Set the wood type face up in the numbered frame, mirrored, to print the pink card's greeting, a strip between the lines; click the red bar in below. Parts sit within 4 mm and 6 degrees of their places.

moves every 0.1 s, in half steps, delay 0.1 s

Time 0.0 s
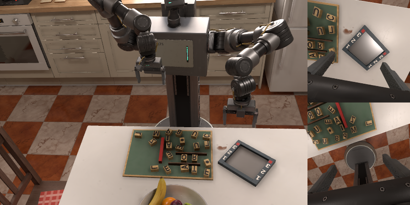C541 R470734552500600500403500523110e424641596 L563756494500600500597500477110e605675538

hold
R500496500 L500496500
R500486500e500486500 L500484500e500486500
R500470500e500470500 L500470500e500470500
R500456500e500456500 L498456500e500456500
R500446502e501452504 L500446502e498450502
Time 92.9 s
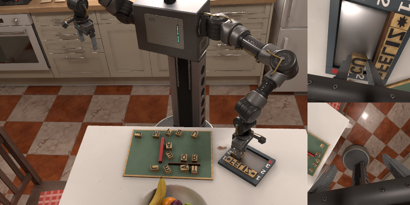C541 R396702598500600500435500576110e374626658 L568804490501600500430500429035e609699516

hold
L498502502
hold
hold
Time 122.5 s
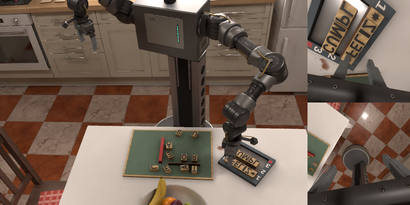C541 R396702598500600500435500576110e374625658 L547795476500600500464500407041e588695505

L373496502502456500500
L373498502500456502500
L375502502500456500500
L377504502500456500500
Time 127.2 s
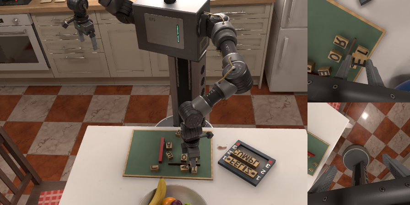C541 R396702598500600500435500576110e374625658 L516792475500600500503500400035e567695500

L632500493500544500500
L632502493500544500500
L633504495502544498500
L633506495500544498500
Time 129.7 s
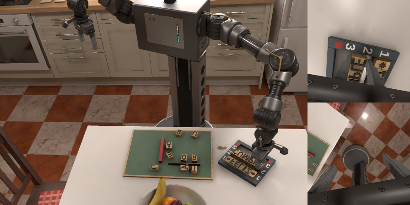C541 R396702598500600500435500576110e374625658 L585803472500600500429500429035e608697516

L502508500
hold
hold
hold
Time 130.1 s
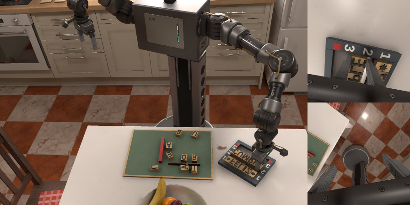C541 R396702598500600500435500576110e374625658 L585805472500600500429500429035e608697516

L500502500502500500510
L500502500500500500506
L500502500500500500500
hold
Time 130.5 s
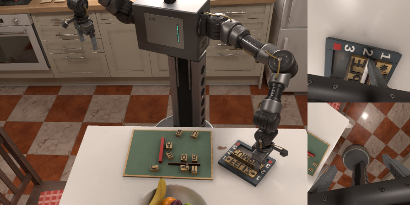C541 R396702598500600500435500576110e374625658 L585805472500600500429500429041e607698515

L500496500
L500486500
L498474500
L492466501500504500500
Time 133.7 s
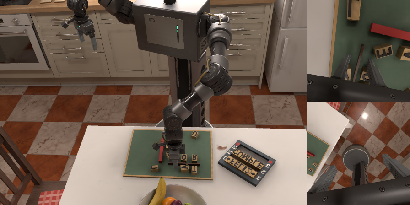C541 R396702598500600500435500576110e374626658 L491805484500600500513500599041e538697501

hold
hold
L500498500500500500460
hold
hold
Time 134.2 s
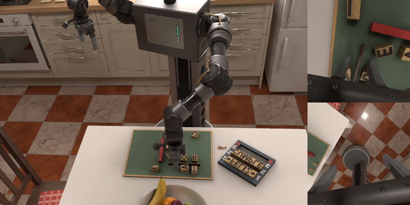C541 R396702598500600500435500576110e374626658 L492804484500600500513500599033e538697501

hold
hold
hold
hold
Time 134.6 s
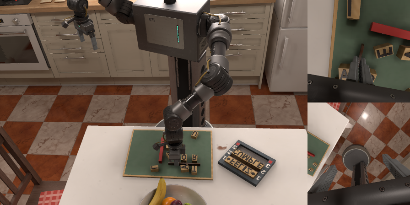C541 R396702598500600500435500576110e374626658 L492804484500600500513500599005e538697501

L500490500
L500480500
L498468500
L500466502
L506464501500496500500
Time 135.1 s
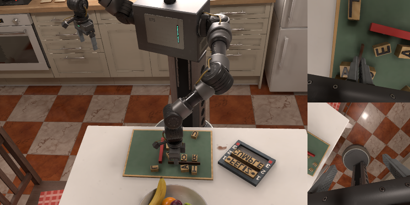C541 R396702598500600500435500576110e374626658 L492800484500600500513500599005e539693501

L518468499500488500500
L538476498500472500500
L558484498500454500500
L585490498500436500500
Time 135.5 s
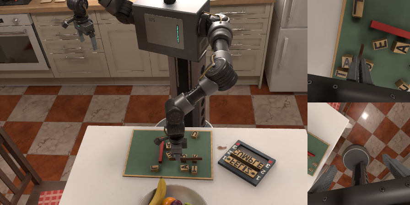C541 R396702598500600500435500576110e374626658 L496794484500600500500500600005e547690500

L605492497502420500500
L621494496502410500500
L631496497500402498500e621500513
L635498496500398498500e622500521
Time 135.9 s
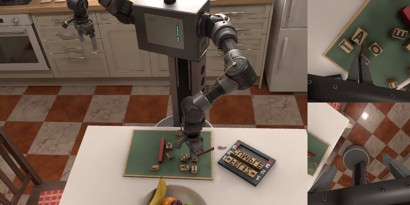C541 R396702598500600500435500576110e374626658 L518793483500600500447500585005e570691501

L633498495500398500500e619502529
L635502496502396500500
L631504497500398500500
L633508497500398498500
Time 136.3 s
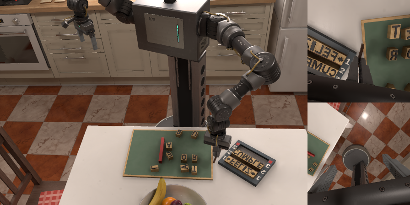C541 R396702598500600500435500576110e374625658 L545793483500600501404500528005e594692508

L631510495500400498500
L627512496500404500500
L615512497500412500500
L597514498500426500500
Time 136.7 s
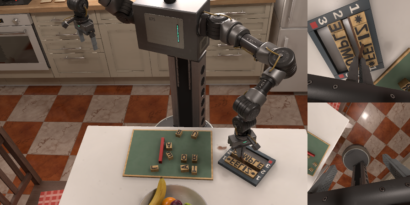C541 R396702598500600500435500576110e374625658 L570795482500600500408500461005e611695518

L574514497500442498500
L550512499500462498500
L528510498500478498500
L510506499
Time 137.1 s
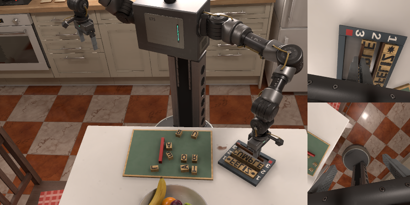C541 R396702598500600500435500576110e374625658 L584797481500600500428500431005e616696522

L502502500500498500500
hold
hold
L498512500
L498522500
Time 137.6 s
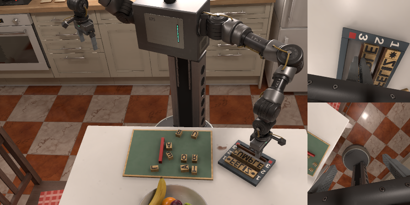C541 R396702598500600500435500576110e374625658 L585798481500600500429500429005e616697522

L493522495
L486512486
L481504483e480496485
L481500483
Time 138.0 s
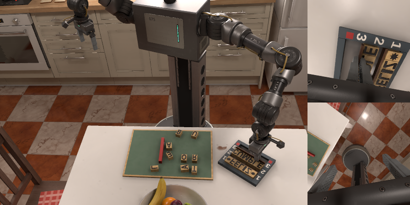C541 R396702598500600500435500576110e374625658 L583802480500600501429501429005e613698519

L486498488
L493498493500498500500
L505500503498494500500
L514500512498488500500
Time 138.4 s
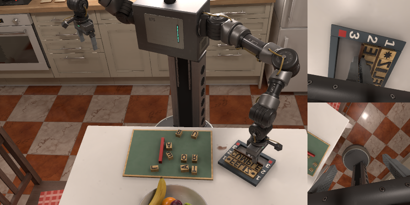C541 R396702598500600500435500576110e374625658 L581802478501600501430501429005e611698518

L524500523500478500500
L524500527500470500500
L519508521500474500500
L508516511500486500500
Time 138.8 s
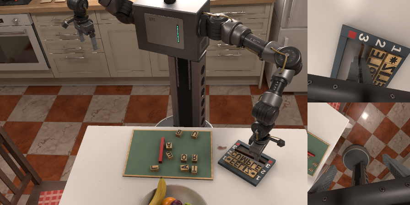C541 R396702598500600500435500576110e374625658 L585802482500600500442500419005e616698522

L498518498500506500500
L493514491500524500500
L490508489500530500500
L493506491500526500500
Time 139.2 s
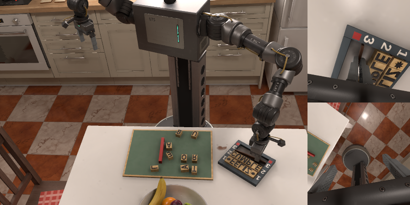C541 R396702598500600500435500576110e374625658 L585805481500600500436500423005e614699520

L495504495500516500500
hold
hold
L500502498500500500500
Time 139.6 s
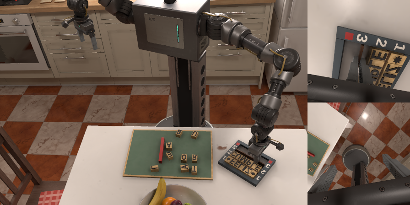C541 R396702598500600500435500576110e374625658 L584805480501600500430500429005e613699520

hold
hold
hold
L500500500
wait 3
L500500500500500500510
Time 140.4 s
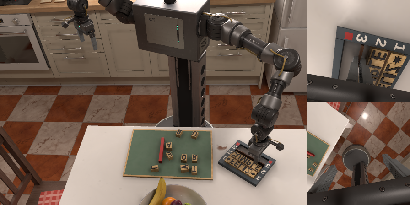C541 R396702598500600500435500576110e374625658 L584805480501600500430500429005e613699520

L500500500500500500508
hold
hold
hold
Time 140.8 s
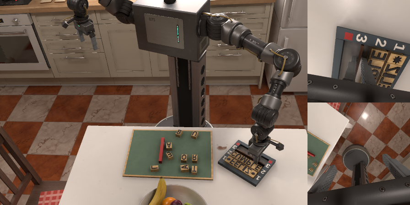C541 R396702598500600500435500576110e374625658 L584805480501600500430500429013e613699520

L500494500
L500484502
L498480514
L495484535
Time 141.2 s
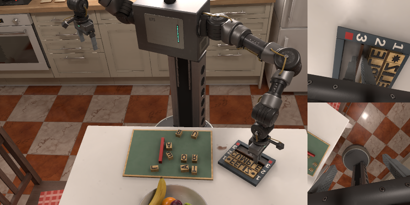C541 R396702598500600500435500576110e374625658 L584803481500600500430500429013e614698521

L491494548
L487502548
L487514534
L492526517
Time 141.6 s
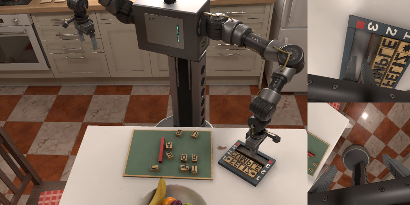C541 R396702598500600500435500576110e374625658 L582803490501600500430500429013e618698524

L494528501
L491520491
L486510486
L484502484
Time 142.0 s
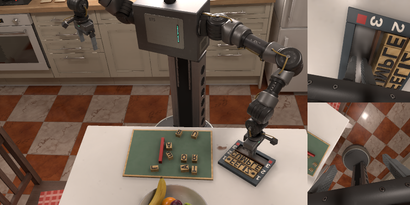C541 R396702598500600500435500576110e374625658 L580807489501600500430500429013e615700521

L488500488
L493498491
hold
L500500500
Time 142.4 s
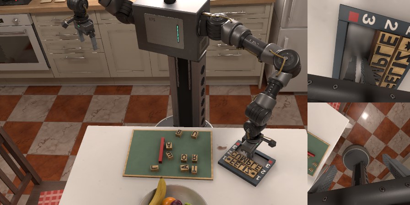C541 R396702598500600500435500576110e374625658 L578807487501600500430501429012e613700520

L503492504
L505482505
L507468507
L509458509
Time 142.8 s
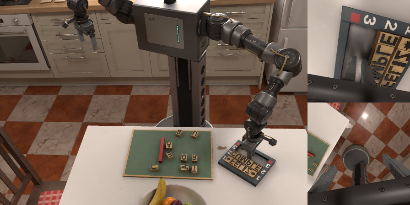C541 R396702598500600500435500576110e374625658 L579804488500600500430500429013e615699521

L509464509
L505480505
hold
hold
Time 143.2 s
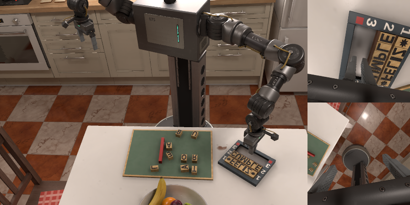C541 R396702598500600500435500576110e374625658 L580799489500600500430500429013e618697524

hold
L492496499500502500528
L482490499500506500500
L461486494500512500500
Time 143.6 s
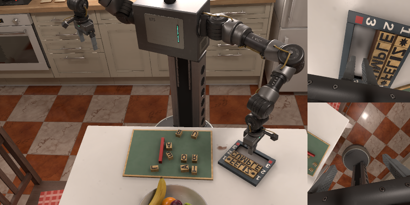C541 R396702598500600500435500576110e374625658 L579798489500600500429500430031e617697523

L442486490500516500500
L415486486500522500500e445494457
L398486483500528500500e430490450
L380488481500532500500e408492441
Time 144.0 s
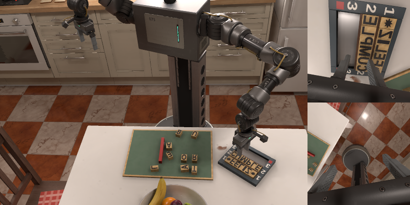C541 R396702598500600500435500576110e374625658 L563796486500600500419500441041e607696515

L372492480500534500500e396498440
L366494479500536500500
L370496479500536500500
L368498479500536500500
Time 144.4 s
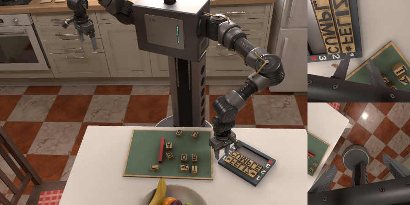C541 R396702598500600500435500576110e374626658 L537794482501600500407500463041e585696504

L370504481500536500500
L376506482500534502500
L384508483500532502500
L407510485500526500500
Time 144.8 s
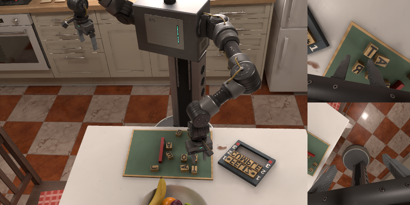C541 R396702598500600500435500576110e374626658 L512795479500600500401500486041e561698500

L426512489500520500500
L452514493498512500500
L473512496498506500500
L490508497
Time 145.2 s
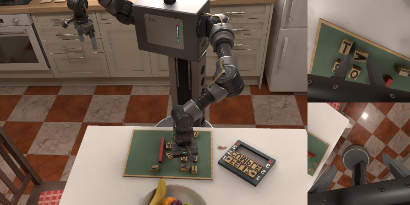C541 R396702598500600500435500576110e374626658 L501798477501600500400501496041e549700500

L496502499500502502500e492494499
Le498492498
L500498500
hold
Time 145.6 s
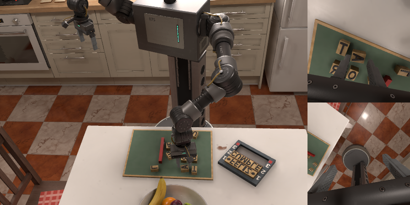C541 R396702598500600500435500576110e374625658 L500799477500600500400500497041e548699500

hold
hold
L500512500
L500526500
L500530500
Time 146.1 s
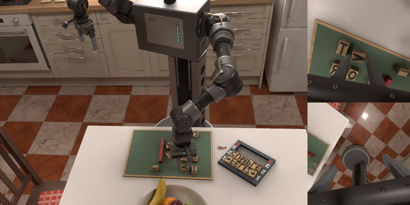C541 R396702598500600500435500576110e374625658 L500800477500600500400500497041e548701500

L500522500
hold
hold
hold
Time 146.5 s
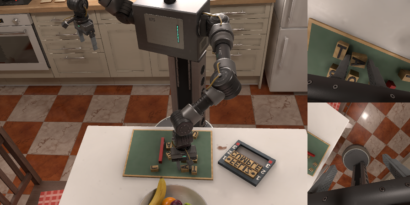C541 R396702598500600500435500576110e374625658 L500804477500600500400500497041e547702500

L500500500500498500490
hold
hold
hold
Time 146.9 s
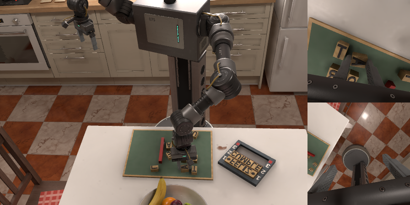C541 R396702598500600500435500576110e374625658 L500804477500600500400500496035e547702500

L500498500
L500490500500502500494
L500480500
L500470500
L502464500500498500500
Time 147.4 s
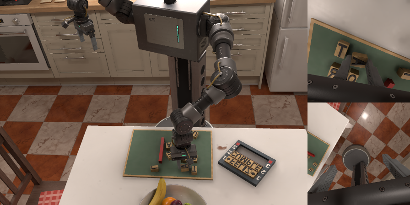C541 R396702598500600500435500576110e374625658 L500800477500600500400500497035e548700500

L507464503
L517466506500496498500
L532474511500490500500
L551482517500484500500
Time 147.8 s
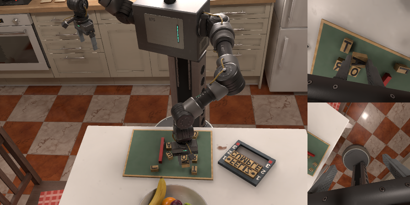C541 R396702598500600500435500576110e374625658 L503794478500600500400500493035e553696499

L574490524502478500500
L591490529502472500500
L606494537500466500500
L611496538500466500500
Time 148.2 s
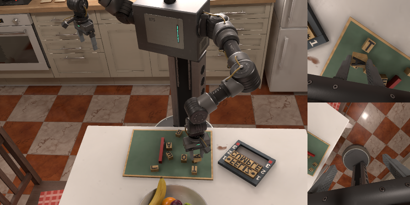C541 R396702598500600500435500576110e374625658 L521792483500600500403500475035e572695501

L615500540500466500500
L617502539502464500500e613496538
L619506541502464500500e612496546
L617508539502464500500
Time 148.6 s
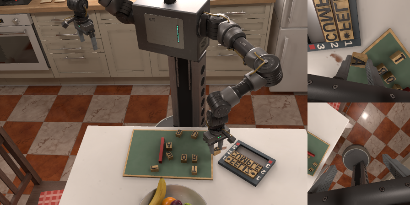C541 R396702598500600500435500576110e374625658 L544792491500600500412500452035e595695508

L611512538500466500500
L602514536500468498500
L585514530500474498500
L566514523502480500500
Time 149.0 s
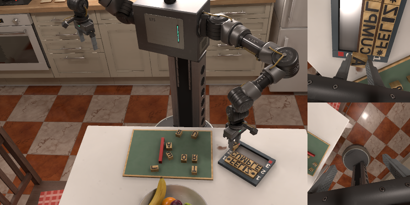C541 R396702598500600500435500576110e374625658 L564795498500600500425500434035e613696519

L542514514500488500500
L525512508500492500500
L511508504
hold
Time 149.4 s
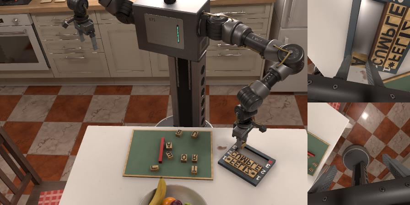C541 R396702598500600500435500576110e374625658 L571797500500600500430500429035e618697523

hold
hold
L498510500
L498522500
L498530500
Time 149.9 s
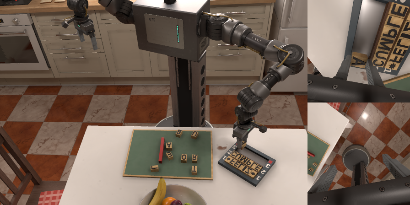C541 R396702598500600500435500576110e374625658 L571799500500600500430500429035e617698523

L498528502
L498522502
L499514504
L499508504
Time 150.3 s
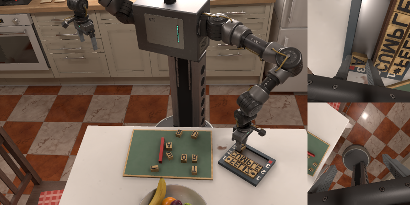C541 R396702598500600500435500576110e374625658 L570804501500600500430500429035e616700522

L499504504
hold
hold
L500504500500500500510
L500504500500500500506
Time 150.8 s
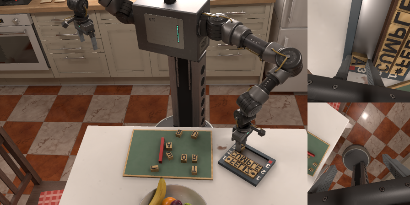C541 R396702598500600500435500576110e374625658 L570804501500600500430500429035e616700522

hold
L500502500
L500492500
L500480502
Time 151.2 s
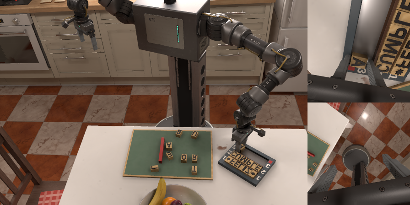C541 R396702598500600500435500576110e374625658 L570804501500600500430500429041e616700522

L496470503500504500500
L492466503500508500500
L481472507500520500500e493486493
L469480513500536500500e484490486
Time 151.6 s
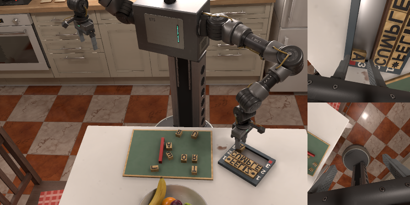C541 R396702598500600500435500576110e374625658 L569798502500600500425500433041e617698522

L453486521502556500500e468494474
L437488527502572500500e455498466
L422490532500586500500e441498458
L414490535500596500500
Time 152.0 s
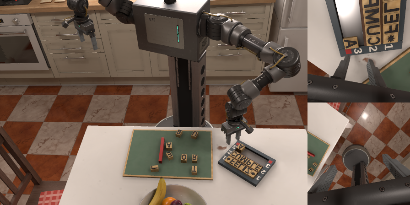C541 R396702598500600500435500576110e374625658 L557796507500600500403500475041e609697516

L411492539500600500500
L409492540500602500500
L409494540500602500500
L410496537500604500500e403502460
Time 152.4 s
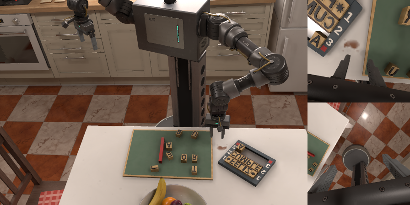C541 R396702598500600500435500576110e374625658 L539794514501600500410501543041e592697507

L409500540502604500500e394502463
L409502540502602500500e390498468
L409504540500602500500
L408504538500602502500
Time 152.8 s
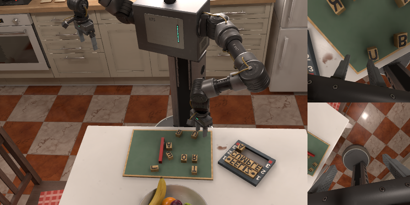C541 R396702598500600500435500576110e374625658 L521795522501600500462500592041e569698501

L414506537500598502500
L420508534502594500500
L430510531500580500500
L441510527500566500500e428504503
